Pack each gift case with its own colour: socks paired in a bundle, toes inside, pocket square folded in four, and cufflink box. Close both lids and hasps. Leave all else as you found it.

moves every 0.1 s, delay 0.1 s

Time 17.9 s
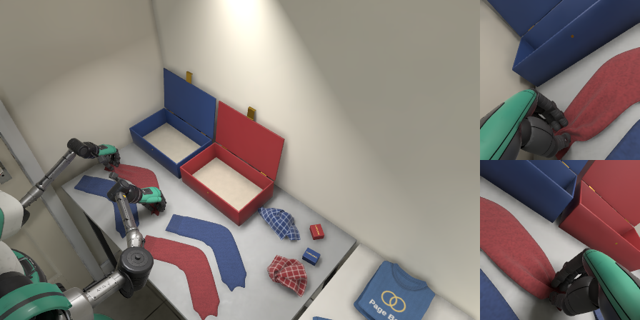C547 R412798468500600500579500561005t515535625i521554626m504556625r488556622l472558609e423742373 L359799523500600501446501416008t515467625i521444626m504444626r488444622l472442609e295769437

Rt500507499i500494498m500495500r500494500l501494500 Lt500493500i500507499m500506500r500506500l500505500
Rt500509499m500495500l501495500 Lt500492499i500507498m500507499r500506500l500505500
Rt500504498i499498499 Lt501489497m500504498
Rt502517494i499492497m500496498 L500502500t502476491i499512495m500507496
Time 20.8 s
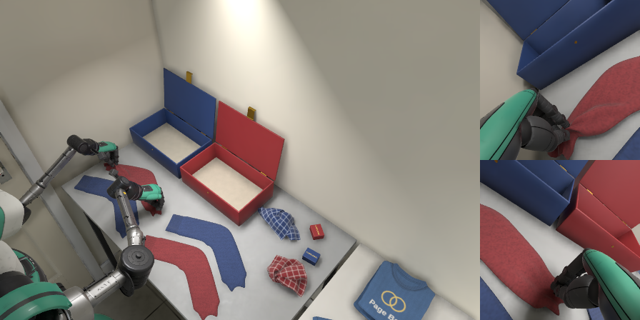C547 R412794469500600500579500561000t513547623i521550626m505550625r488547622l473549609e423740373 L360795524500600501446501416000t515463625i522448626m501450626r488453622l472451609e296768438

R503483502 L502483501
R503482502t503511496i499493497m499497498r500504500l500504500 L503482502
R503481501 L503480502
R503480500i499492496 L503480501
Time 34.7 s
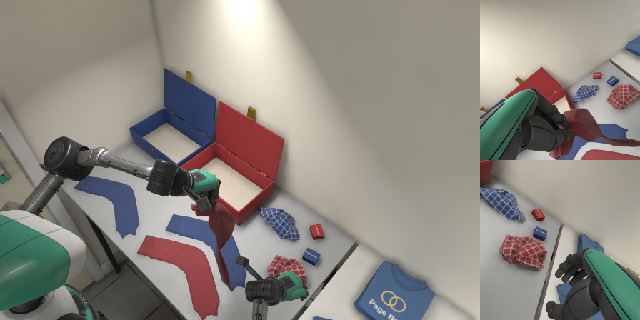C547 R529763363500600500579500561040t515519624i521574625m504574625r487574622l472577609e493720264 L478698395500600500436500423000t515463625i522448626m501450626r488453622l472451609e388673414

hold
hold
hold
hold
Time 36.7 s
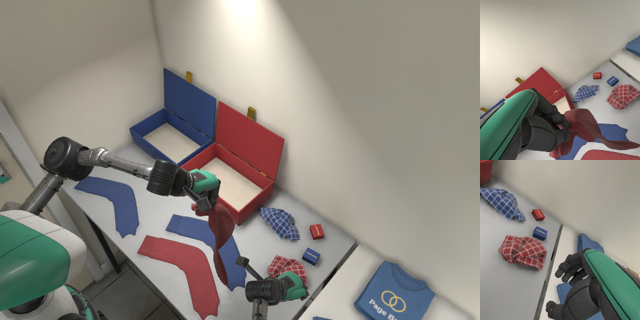C547 R529763363500600500579500561040t515519624i521574625m504574625r487574622l472577609e493720264 L478698395500600500436500423000t515463625i522448626m501450626r488453622l472451609e388673414

hold
hold
hold
hold
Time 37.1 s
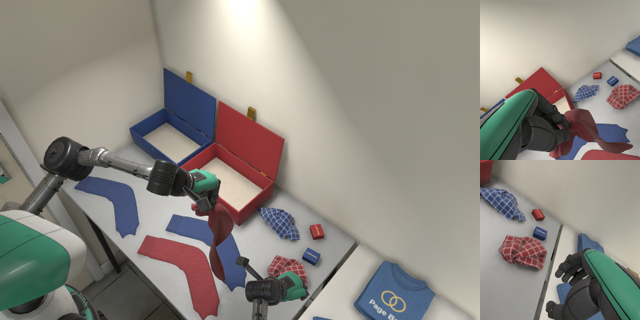C547 R529763363500600500579500561040t515519624i521574625m504574625r487574622l472577609e493720264 L478698395500600500436500423000t515463625i522448626m501450626r488453622l472451609e388673414

hold
hold
hold
hold
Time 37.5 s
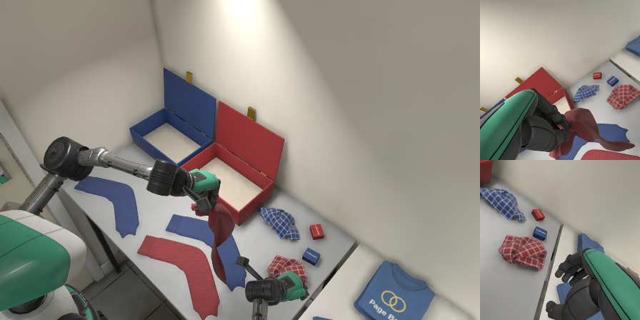C547 R529763363500600500579500561040t515519624i521574625m504574625r487574622l472577609e493720264 L478698395500600500436500423000t515463625i522448626m501450626r488453622l472451609e388673414

hold
hold
hold
hold
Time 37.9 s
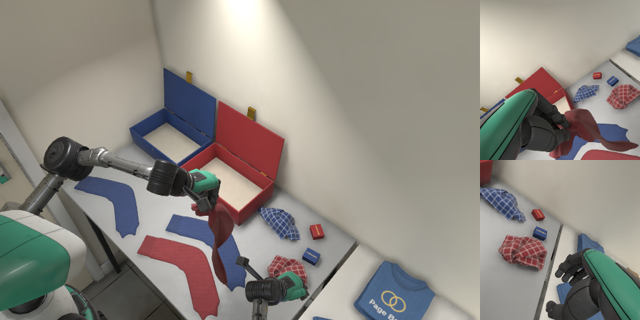C547 R529763363500600500579500561040t515519624i521574625m504574625r487574622l472577609e493720264 L478698395500600500436500423000t515463625i522448626m501450626r488453622l472451609e388673414

hold
hold
hold
hold
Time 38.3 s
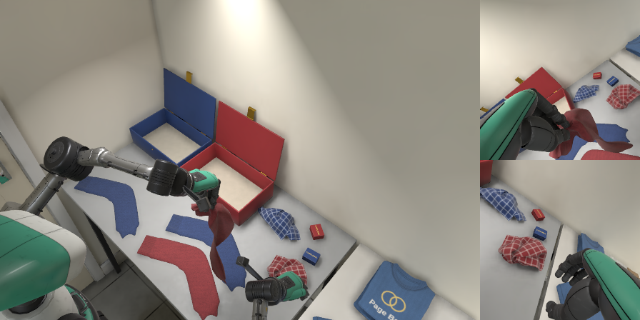C547 R529763363500600500579500561040t515519624i521574625m504574625r487574622l472577609e493720264 L478698395500600500436500423000t515463625i522448626m501450626r488453622l472451609e388673414

hold
hold
hold
hold
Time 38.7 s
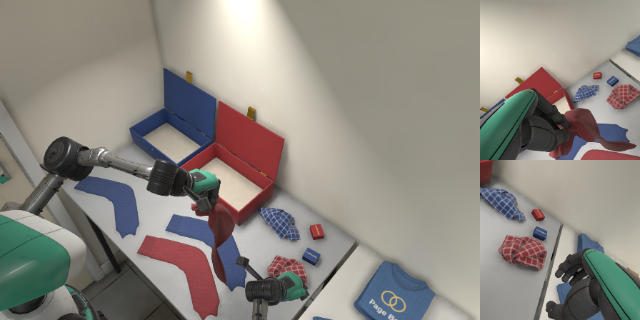C547 R529763363500600500579500561040t515519624i521574625m504574625r487574622l472577609e493720264 L478698395500600500436500423000t515463625i522448626m501450626r488453622l472451609e388673414

hold
hold
hold
hold
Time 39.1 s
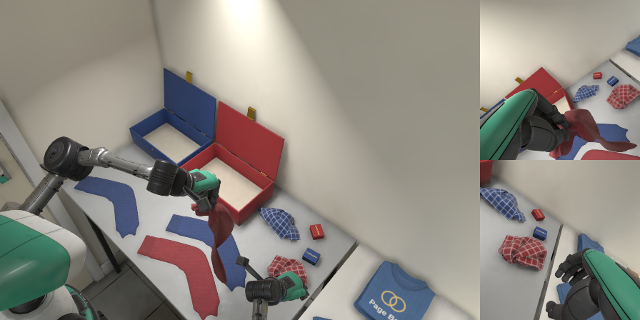C547 R529763363500600500579500561040t515519624i521574625m504574625r487574622l472577609e493720264 L478698395500600500436500423000t515463625i522448626m501450626r488453622l472451609e388673414

hold
hold
hold
L500500498
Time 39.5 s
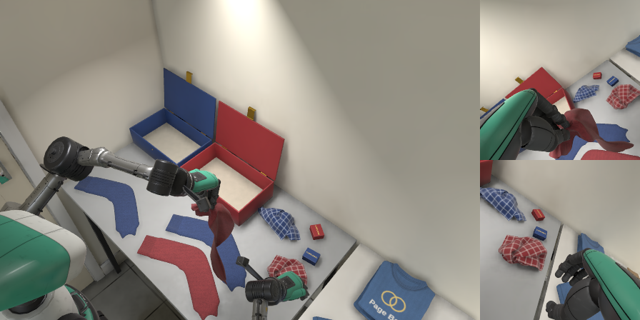C547 R529763363500600500579500561040t515519624i521574625m504574625r487574622l472577609e493720264 L478698395500600500436500423000t515463625i522448626m501450626r488453622l472451609e388673414

L500500496
L500501494
L500501493
L501502493
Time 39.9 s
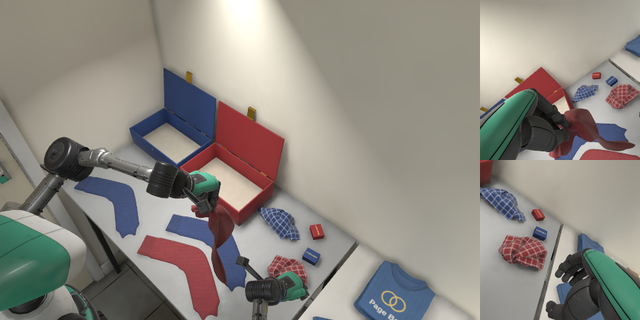C547 R529763363500600500579500561040t515519624i521574625m504574625r487574622l472577609e493720264 L478698394500600500436500423000t515463625i522448626m501450626r488453622l472451609e389673413

L501502493
L501502493
L500502492
L500502492
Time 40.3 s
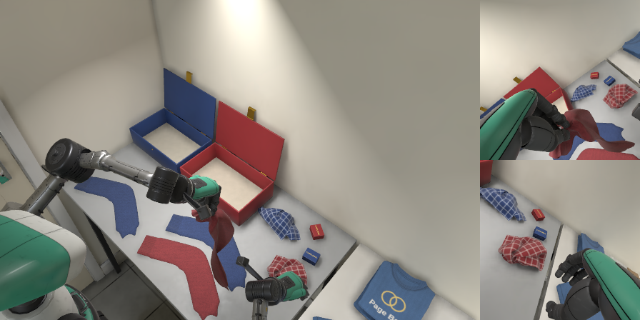C547 R529763363500600500579500561040t515519624i521574625m504574625r487574622l472577609e493720264 L478699391500600500436500423000t515463625i522448626m501450626r488453622l472451609e390673412

L500503491
L500503491
L500504491
L500504492
